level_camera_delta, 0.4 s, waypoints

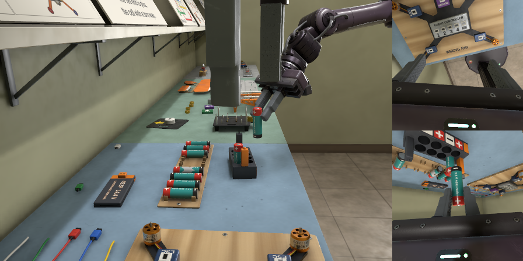R 142 195 760, -58 67 -47, 63 0 -78, 20. L 47 43 295, 0 100 0, 46 0 89, 110. Base. Camera 333, -1 29 96, 100 4 0

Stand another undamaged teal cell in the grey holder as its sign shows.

R480530480500500500492 L499500500 B500501500
